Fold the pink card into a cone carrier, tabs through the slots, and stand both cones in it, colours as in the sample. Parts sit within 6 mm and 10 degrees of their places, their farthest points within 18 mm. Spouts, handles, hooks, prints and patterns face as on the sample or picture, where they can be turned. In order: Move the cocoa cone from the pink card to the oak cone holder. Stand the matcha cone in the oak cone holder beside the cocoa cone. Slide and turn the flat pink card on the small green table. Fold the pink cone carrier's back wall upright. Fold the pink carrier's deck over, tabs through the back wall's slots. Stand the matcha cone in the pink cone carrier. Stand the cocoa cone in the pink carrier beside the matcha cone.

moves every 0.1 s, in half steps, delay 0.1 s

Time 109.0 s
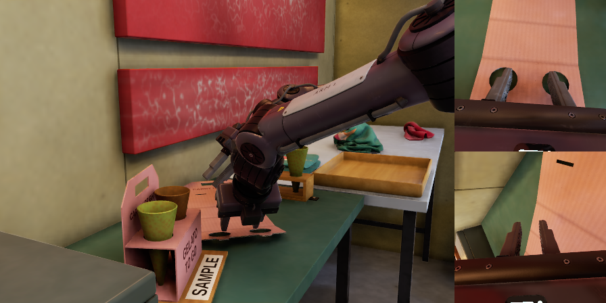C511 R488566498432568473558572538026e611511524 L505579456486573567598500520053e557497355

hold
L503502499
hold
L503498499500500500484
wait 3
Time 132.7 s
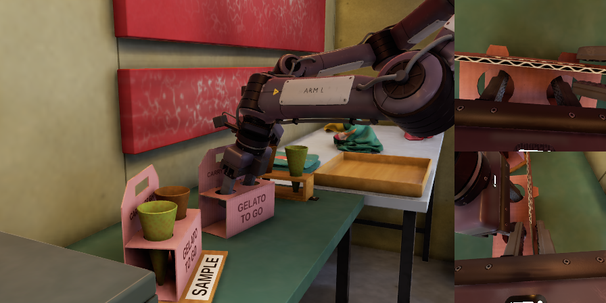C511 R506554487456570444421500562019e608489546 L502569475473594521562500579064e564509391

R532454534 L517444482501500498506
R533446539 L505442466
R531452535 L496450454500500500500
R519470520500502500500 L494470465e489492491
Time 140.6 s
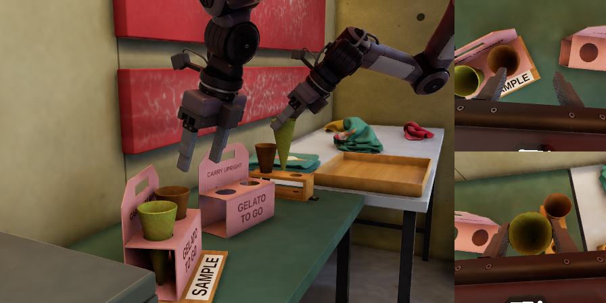C511 R527534506440573533548501587059e626509535 L487540431473594521562500579070e543469352

R440482423500504500500
R440488423
R440492423500502500500
R439496425
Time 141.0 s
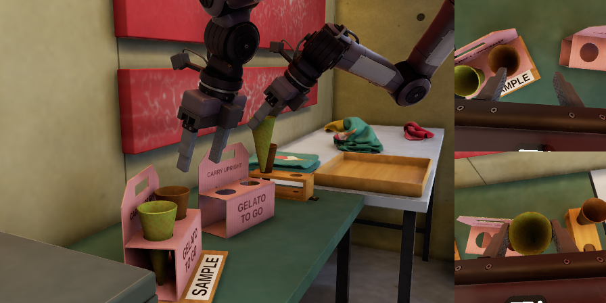C511 R513531488441573535551500586059e607509522 L487540430473594521562500579070e544469352

R441500426499502502500
R444502428499502502500
R449502435499502502500
R465502453
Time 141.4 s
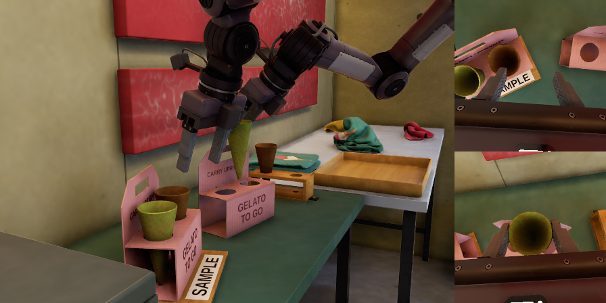C511 R499532472442573536552500585059e591503512 L487540430473594521562500579070e544469352

R479500472500500500500
R491498488
R499498497
hold
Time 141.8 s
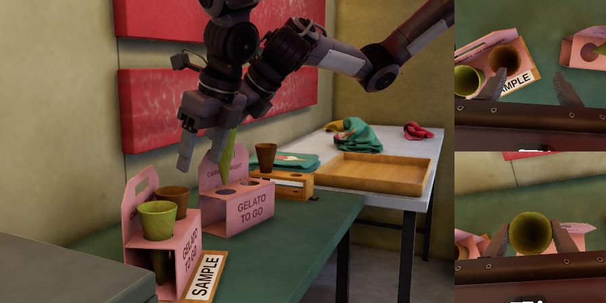C511 R494532466442573536553500585059e587500508 L487540430473594521562500579070e544469352

hold
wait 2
R503498502
R504498505
hold
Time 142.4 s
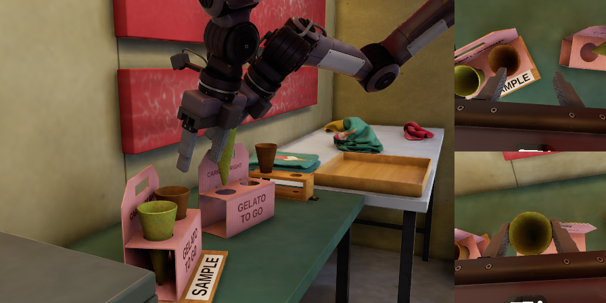C511 R494532466442573536553500585059e587501509 L487540430473594521562500579070e544469352

hold
hold
R503512502
R503528502
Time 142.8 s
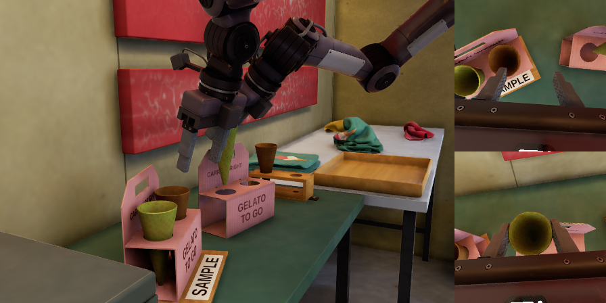C511 R495532467442573536553500585059e587501509 L487540430473594521562500579070e544469352

R505544503497500501500
R503554502
R503562502
R503558502
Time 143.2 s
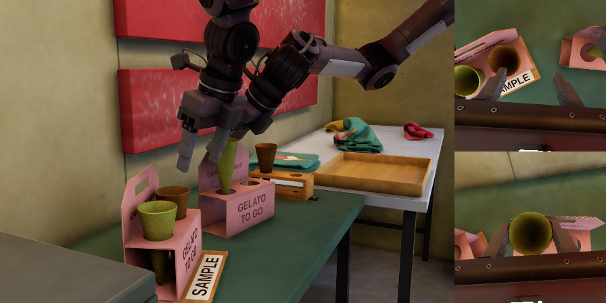C511 R495543467442573536553501585059e587499512 L487540430473594521562500579070e544469352

R503548502
R503536502
R504526500500500500500
R503518499500500500510
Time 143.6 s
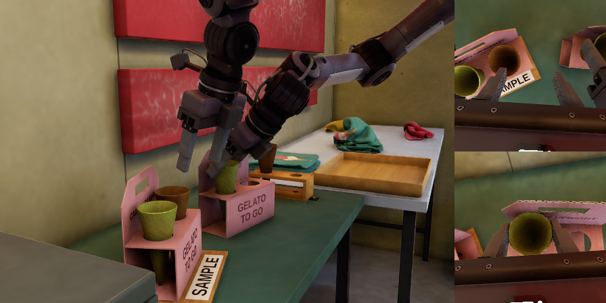C511 R495554467442573536553500585059e586498512 L487540430473594521562500579070e544469352

R502508501
hold
hold
hold
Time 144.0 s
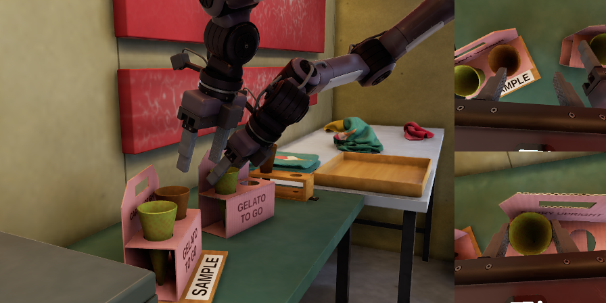C511 R495555467442573536553500585059e586498512 L487540430473594521562500579070e544469352

hold
hold
hold
R512488495
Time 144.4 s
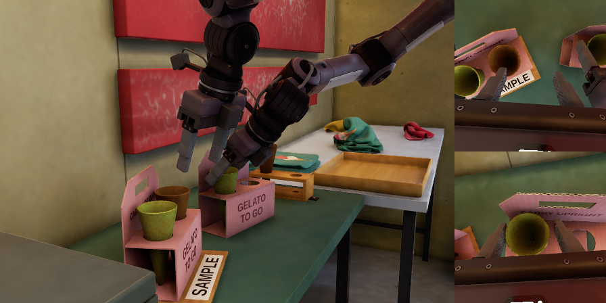C511 R495555467442573536553500585069e586498512 L487540430473594521562500579070e544469352

R522476489500500500507
R530460487500502500500
R532446495500506500500
R522434526500516500500
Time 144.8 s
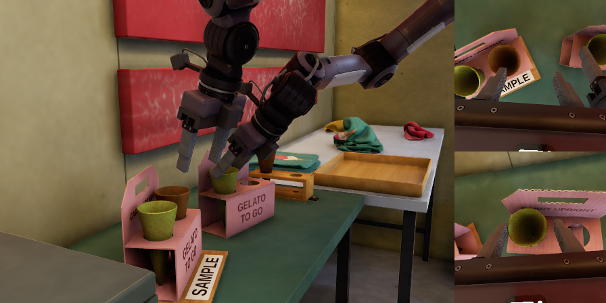C511 R499549465442573536554501584070e589501512 L487540430473594521562500579070e544469352

R510430560500526500500
R508436580501532498500
R513448587503534499500
R527470591503532499500
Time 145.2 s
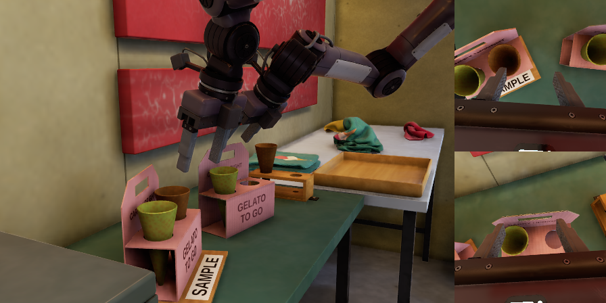C511 R502536476450574545567500574076e593505511 L487540430473594521562500579070e544469352

R539492595503532499500
R549510594500532500500e537512537
R553522589500532500500
R554530587503530499500
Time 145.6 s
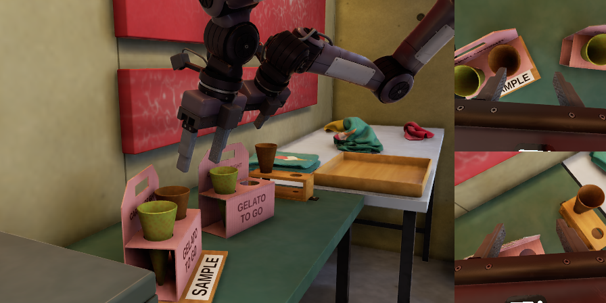C511 R509534496463574556583499556076e600508516 L487540430473594521562500579070e544469352

R553530585503530499500
R552528579500530500500
R547526572500528500500
R536520554501520498500
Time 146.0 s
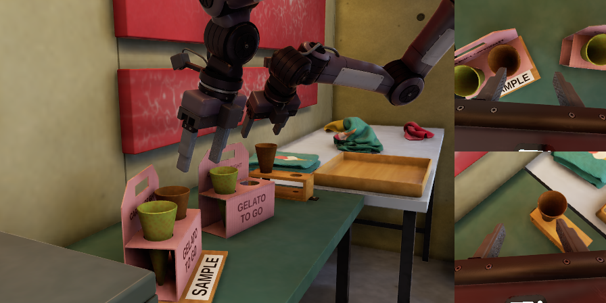C511 R520540514477573564594499535076e610510523 L487540430473594521562500579070e544469352

R524512534501512498500
R515504515500506500500
hold
R502498501
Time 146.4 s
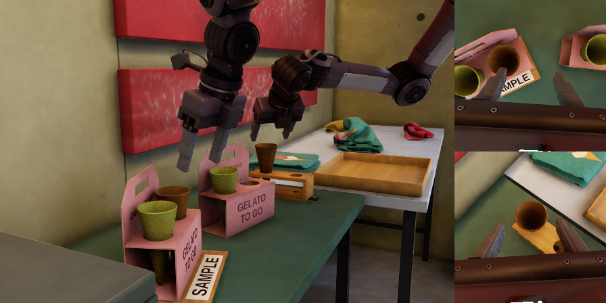C511 R526544523484574566597498525076e614511526 L487540430473594521562500579070e544469352

hold
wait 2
R501498498
hold
hold
